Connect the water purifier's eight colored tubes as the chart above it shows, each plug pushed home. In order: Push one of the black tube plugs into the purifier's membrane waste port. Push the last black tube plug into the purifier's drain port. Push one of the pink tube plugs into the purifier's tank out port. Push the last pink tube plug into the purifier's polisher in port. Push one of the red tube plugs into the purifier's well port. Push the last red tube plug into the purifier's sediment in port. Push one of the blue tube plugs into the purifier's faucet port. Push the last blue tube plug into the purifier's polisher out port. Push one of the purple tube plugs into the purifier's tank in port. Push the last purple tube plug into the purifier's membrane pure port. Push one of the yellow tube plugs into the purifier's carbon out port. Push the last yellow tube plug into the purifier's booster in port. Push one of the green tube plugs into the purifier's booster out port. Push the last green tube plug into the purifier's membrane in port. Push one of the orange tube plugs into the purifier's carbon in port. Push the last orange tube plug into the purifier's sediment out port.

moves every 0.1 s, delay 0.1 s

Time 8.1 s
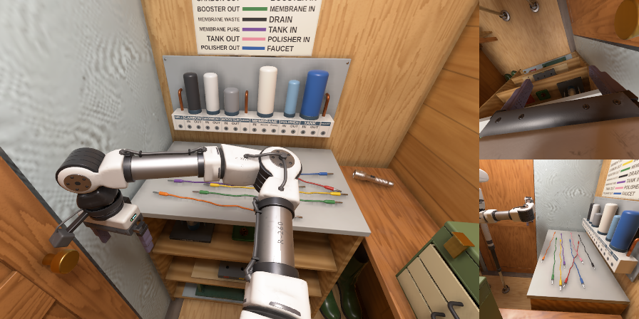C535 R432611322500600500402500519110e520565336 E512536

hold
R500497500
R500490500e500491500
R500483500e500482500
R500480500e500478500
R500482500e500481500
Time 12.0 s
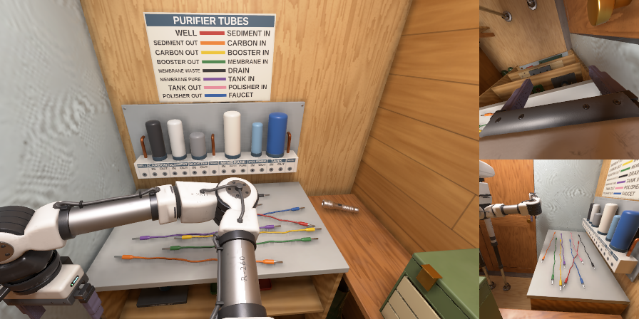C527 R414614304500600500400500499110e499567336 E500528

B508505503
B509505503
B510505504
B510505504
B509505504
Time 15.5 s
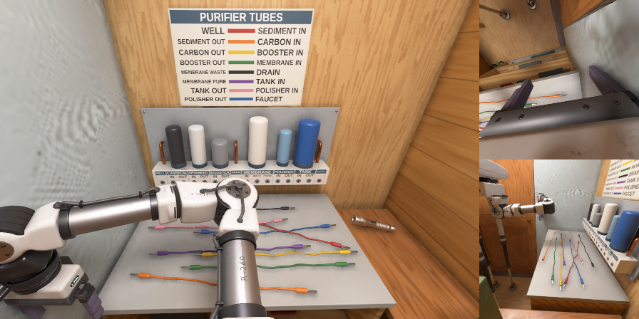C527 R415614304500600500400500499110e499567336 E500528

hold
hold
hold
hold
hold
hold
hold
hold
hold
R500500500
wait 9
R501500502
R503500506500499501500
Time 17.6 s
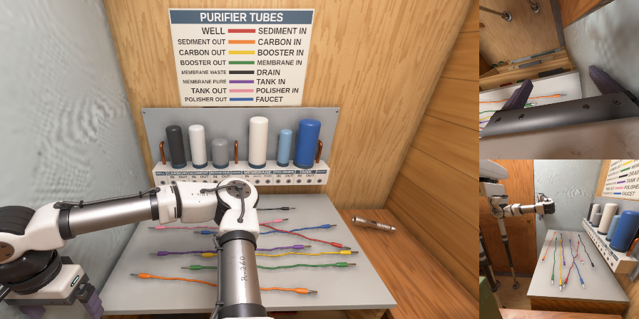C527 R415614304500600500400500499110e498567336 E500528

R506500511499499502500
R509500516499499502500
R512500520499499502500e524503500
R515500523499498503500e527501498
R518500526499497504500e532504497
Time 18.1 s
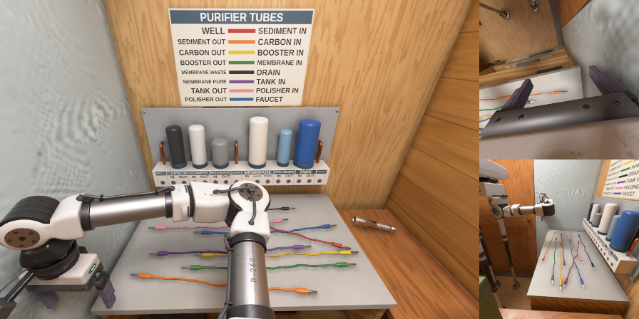C527 R418614311497600499400497497110e506569337 E500528

R521499530499497505500e538509496
R525499533500498506500e541508493
R530499535500497506500e543509490
R534499536501497506500e548508486
R539499538502497507500e550510482
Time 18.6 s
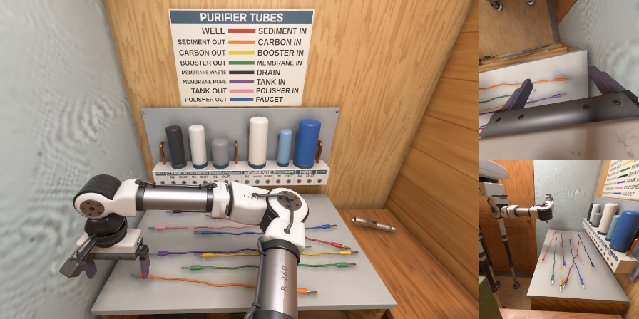C527 R430613327488599497401488492110e527573334 E500528

R544498538504497507500e551512478
R548497537505497507500e550511474
R553497535506497507500e550512469
R557496533507497507500e550511464
R561496531509497506500e548510459
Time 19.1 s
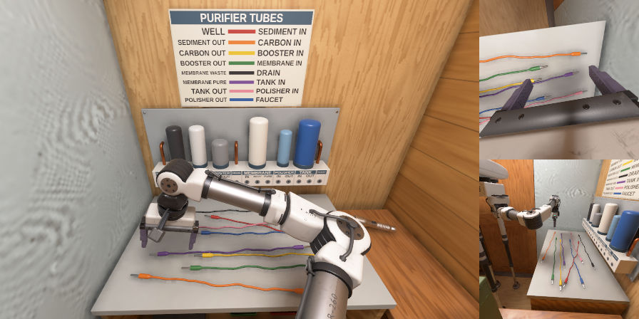C527 R458612349473596503405474484110e559581317 E500528

R564496527510498505500e544511456
R567495523511498504500e540511453
R569495518511498503500e537513450
R571495514512499502500e532512448
R571494509513499501500e527512447
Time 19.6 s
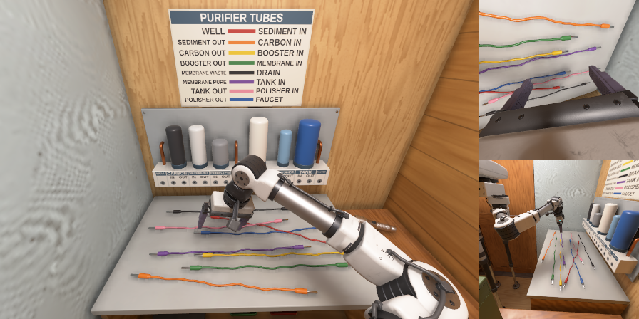C527 R489609361465592518408469475110e577586296 E500528

R570494504513499499500e523510446
R568495499512500498500e519510446
R565494496512500497500e514509449
R563494492512501496500e510509450
R559495489511501496500e506510453
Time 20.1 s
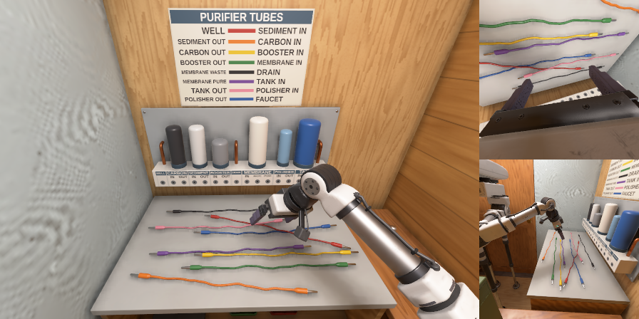C527 R526606363465585539408477467110e589592268 E500528

R554495487510501495500e503509457
R549495486509501494500e501507461
R543496485508501494500e499506466
R537496485506501495500e498506470
R531497486505501496500e498503473
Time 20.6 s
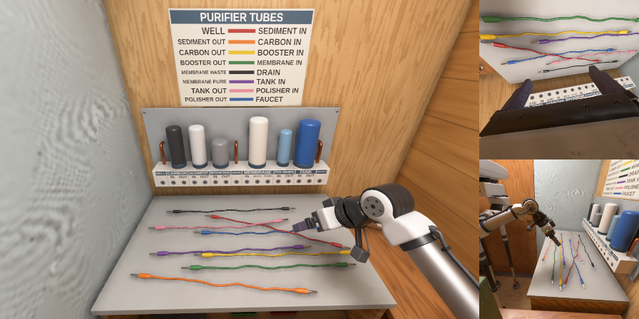C527 R554604356473579554406492466110e590597245 E500528

R525498489504501496500
R519498491503501497500
R513498494502501498500
R507499497
R502500499
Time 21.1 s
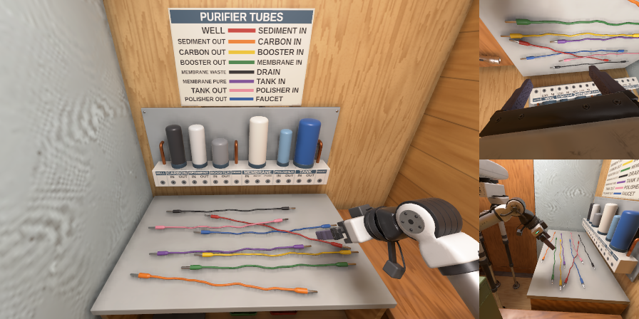C527 R567602350479577560406499467110e589599235 E500528

hold
hold
R498505510501504500460
R495510521501509500460e502497511
R491517533501513500460
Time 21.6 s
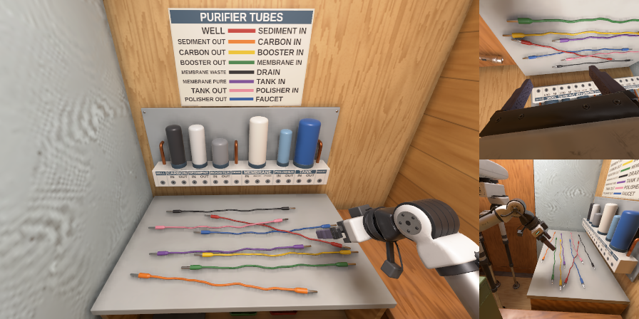C527 R567604353481576562404500471110e589599235 E500528

R489521541501517500500
R488524547502520500500
R488526551502522500500
R487526553502522500500e495501554
R486525553502522499460
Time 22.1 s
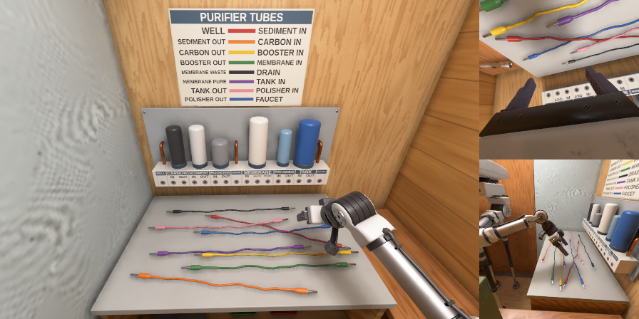C527 R561616377503575566400499505090e589599254 E500528

R486524553502522499473
R486524554502523499500e478506564
R486523554502523499500e472503565
R486521553502522499500e466502564
R487520549502520499500e463502558
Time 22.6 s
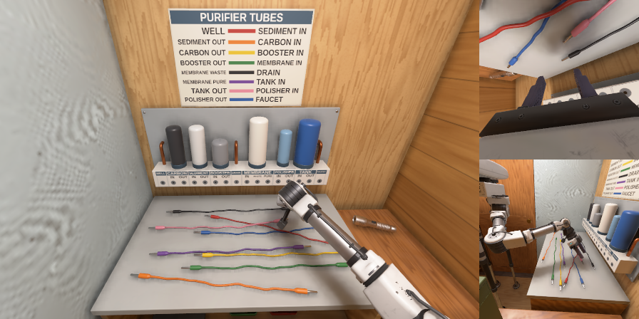C527 R553629405530573561410500544056e580601287 E500528

R489517543502518499500e462500551
R492512531501512499500
R495507520501505499500
R498504510
hold
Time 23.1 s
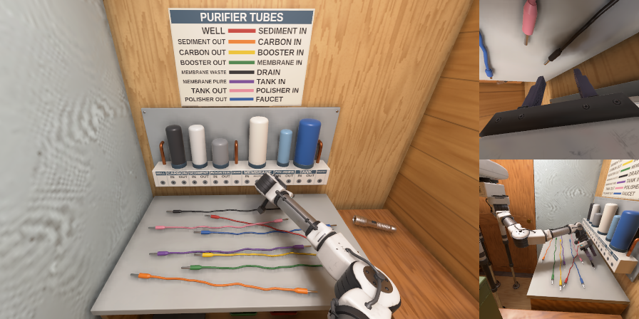C527 R549636422544572554422500563056e564601309 E500528

hold
R500500500
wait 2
R501508502
R502517504500501500500
R503525505
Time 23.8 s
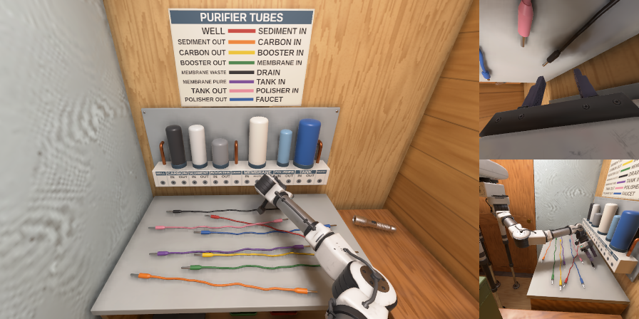C527 R549638424544571554422500563056e563602310 E500528

R504527505e495509502
R503523503
R500516501
R499508500
R500503500
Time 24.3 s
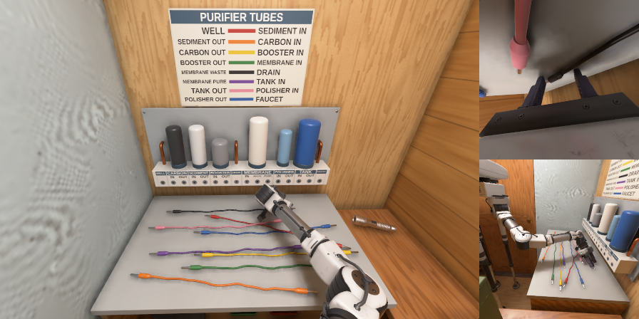C527 R550649425544571554423500564056e560607310 E500528

hold
R500503500499500501460
R500503500499500501460
R500503500500500500460
R500503500500500500460
R501503500500500501462
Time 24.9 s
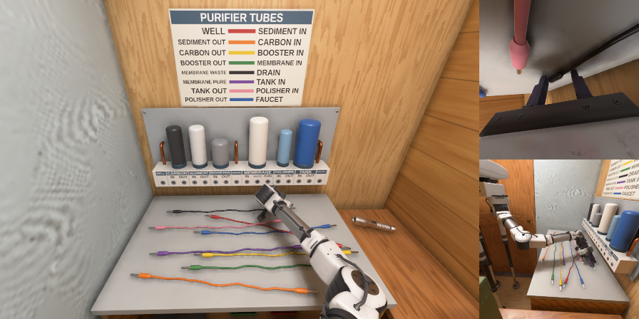C527 R550649425544571554423500564038e560607310 E500528

R500503500
R500503500499500500500
hold
hold
hold
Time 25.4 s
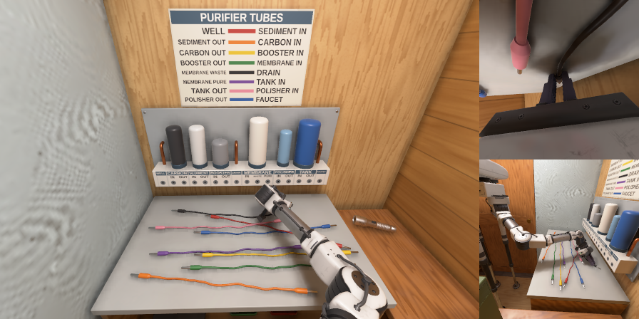C527 R550649425545571554423500564013e560607310 E500528

R500490500
R497476498500499501500
R490462491500493500500e514484492
R481457482500485500500e522482484
R471460475500476500500e527486475
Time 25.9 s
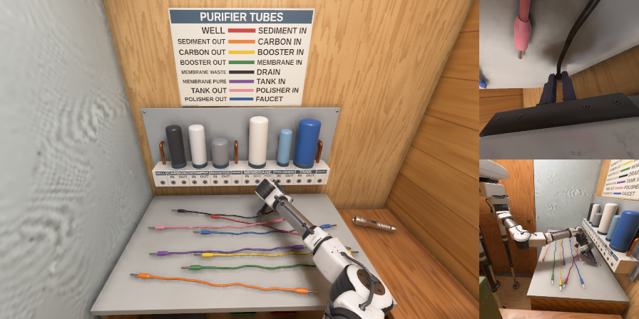C527 R548640423542572556420500560013e563604309 E500528

R463468470499471500500e526493471
R459472468499469500500e523493472
R458472471500469500500e519491476
R460474484500474500500
R464478498499482500500
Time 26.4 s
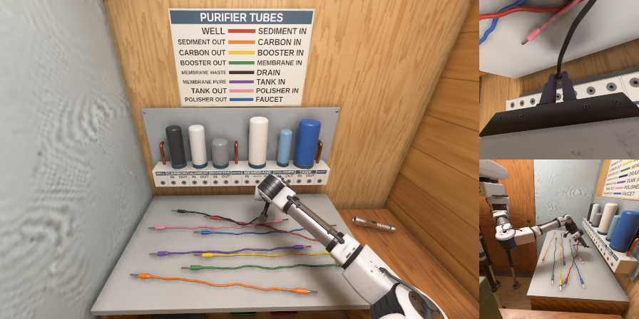C527 R529622408510571569401500514012e576598296 E500528

R476487511499490500500
R491496517
R499500512
R500500505
hold
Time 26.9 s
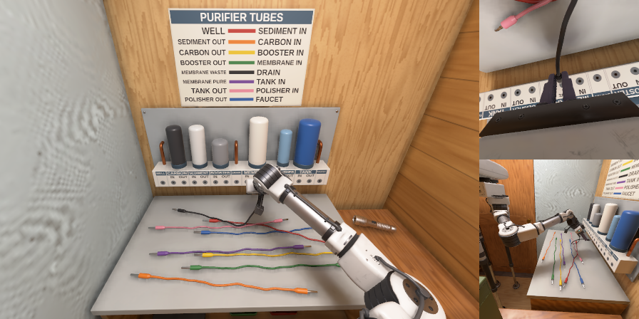C527 R519616412498572569400500497012e573595300 E500528

hold
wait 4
R499499501
R499499502
R500499504
R500499505
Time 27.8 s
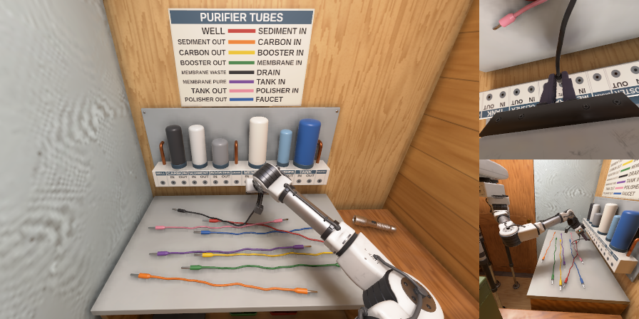C527 R519616413498572569400500497012e572595301 E500528

R500499506
R500500506e498495504
R500500507
R500500510
R500500512
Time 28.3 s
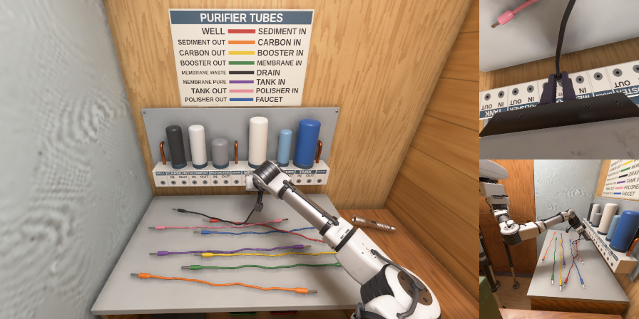C527 R519615415498573568400500497012e572593303 E500528

R500501514
R500502517
R500503502500500500500
hold
hold
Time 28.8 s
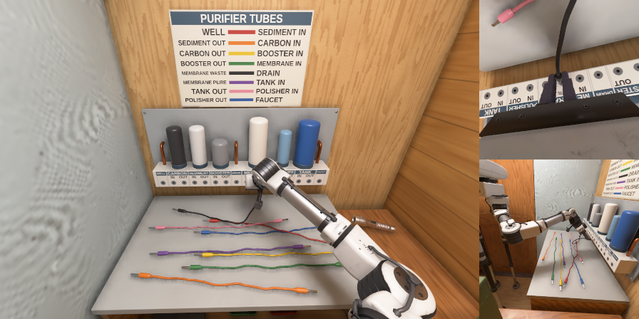C527 R519615415499574567400501498013e571592304 E500528

R500499501
hold
hold
R499500497502500500500
R499499494504500501500
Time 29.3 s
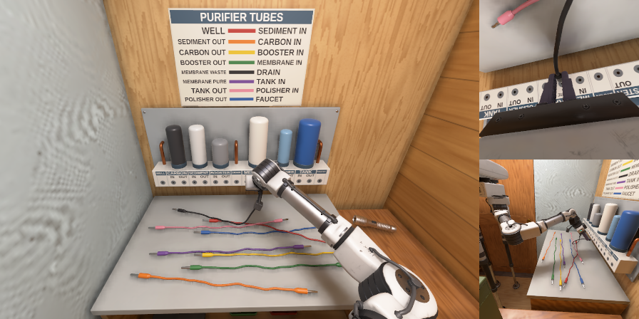C527 R519615415499574567400500498012e571593303 E500528

R499499493504500501500
R499499494503499500500
R499500496
hold
hold
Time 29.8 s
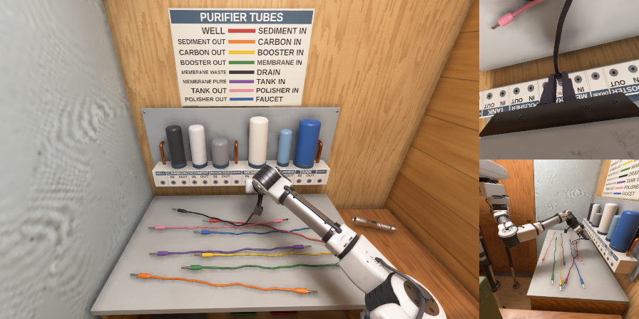C527 R518615412498570571400500497012e573596300 E500528

R500500500
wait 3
R501500503498500500500
R502500506497500500500
R502500507
R501500507e498495504
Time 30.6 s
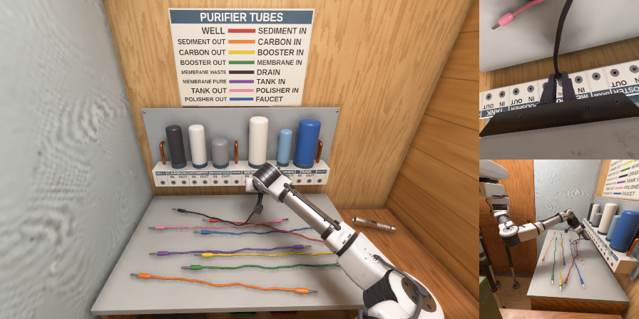C527 R518615413498572570400500497012e572595301 E500528

R500499509
R499499510
R500500512
R500500513
R500500515
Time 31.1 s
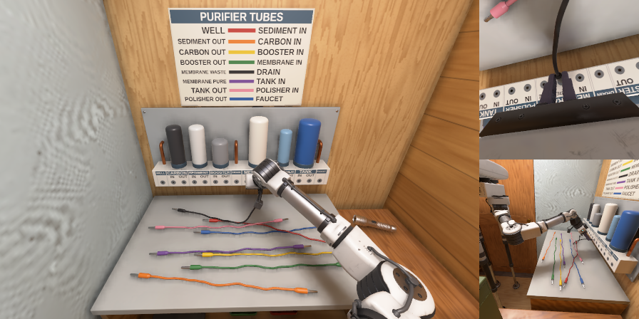C527 R519615418498572569400500497013e570593304 E500528

R500500515
R500500515
R500500513
R500500509
R500500508
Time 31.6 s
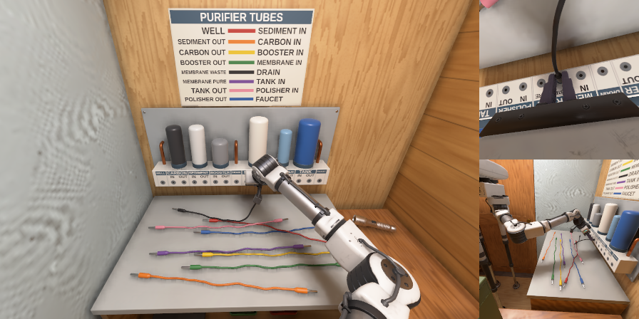C527 R518615423498574568400500497013e567592309 E500528

R500500504
R500500500
R500500499
hold
hold
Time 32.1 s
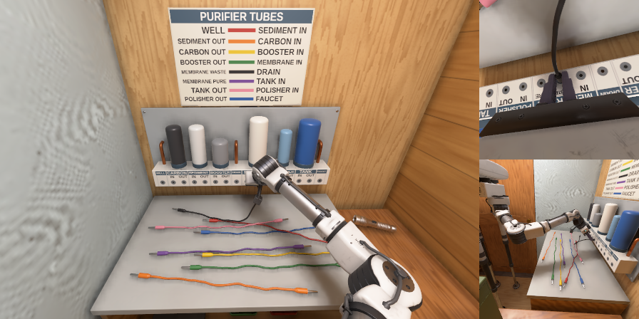C527 R519615422498572569400500497013e568593307 E500528

R500500500500500500518
hold
hold
R500500500
hold
hold
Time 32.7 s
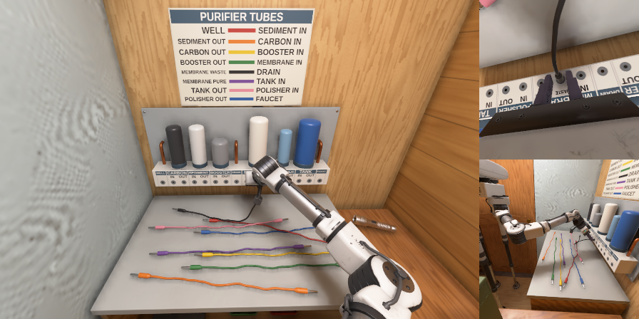C527 R519615422498572569400500497031e568593307 E500528

hold
hold
R500495496e504495496
R500487487e507490494
R499484473
R497488458
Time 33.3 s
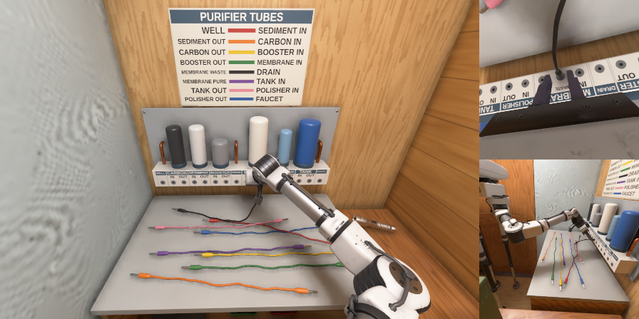C527 R518612418498572569400500497031e569591306 E500528

R484498460500497500512
R461509476500491500500e501507497
R444518494499485500500e488507514
R438520507499483500500e480506524
R439519512500483500500e476506527
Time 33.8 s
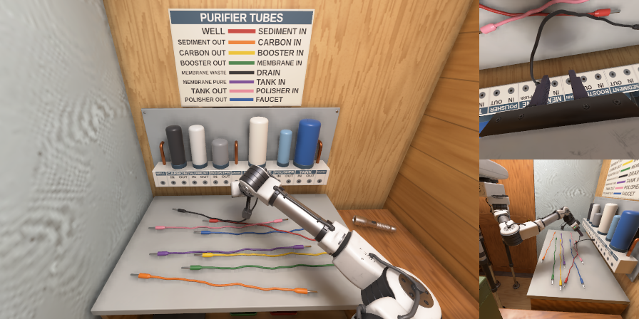C527 R501615405488572568402500482043e572594302 E500528

R439518513500483500500e473507527
R439519513500482501500e471508526
R439520513500482501500e469509525
R440521513501483500500e466509525
R440521514501483500500e464507524
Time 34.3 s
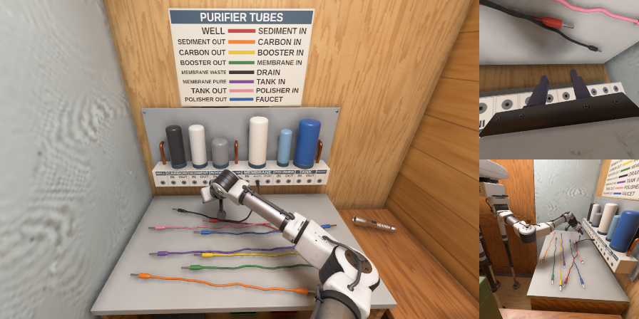C527 R465626413465572560414500449043e553598319 E500528

R443521513501483500500e463506522
R447520511500484500500e463507519
R457516509500488500500e468505515
R471510507500494501500e477503510
R484505504501498501500
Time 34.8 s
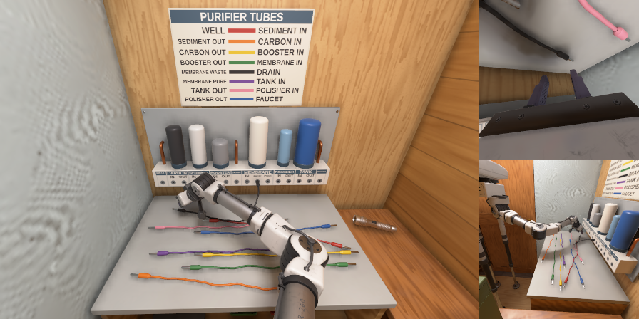C527 R441635418452572550428500430043e538600327 E500528

R493502502
R499501501500500500500
hold
hold
hold
R498507502
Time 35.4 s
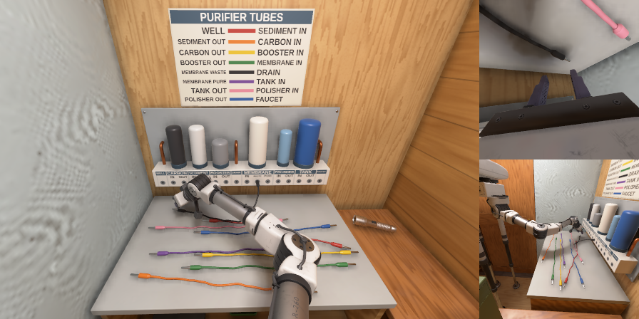C527 R438636419451572549429500430043e534601329 E500528

R496516503
R494524503
R495527503
R497523502e496508499
R499516501
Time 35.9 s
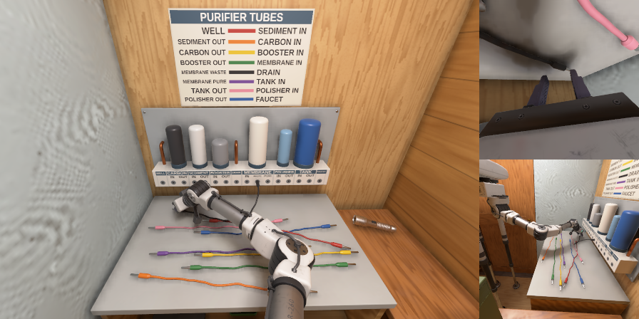C527 R436645420451572549429500430043e531606329 E500528

R500507500
R500503500
R500502500
R500502500500500499460
R500502500500500499460
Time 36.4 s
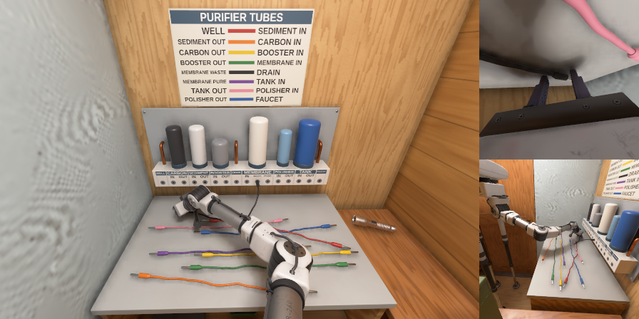C527 R436649420451571549429500430043e531607328 E500528

R500502500500500500460
hold
R502502502500500500473
R501502501500500499500
hold
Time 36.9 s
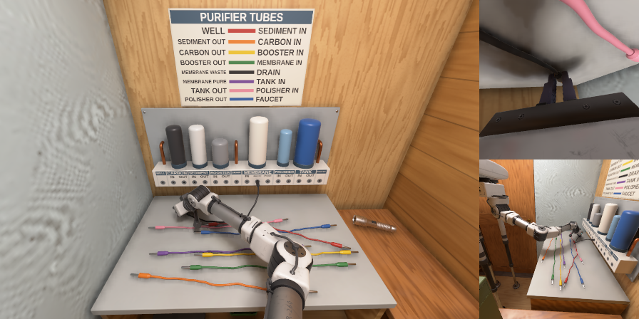C527 R436649420450571549429499429013e531607328 E500528

hold
hold
hold
hold
R502491501
R504478499
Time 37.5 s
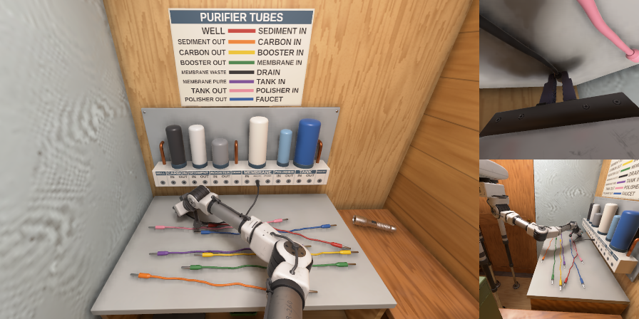C527 R436649420451572549429500429013e531607328 E500528

R510465494500504500500
R520460490500508500500e522482496
R536466486500514500500e532483490
R549474484499519500500
R555479482499521500500
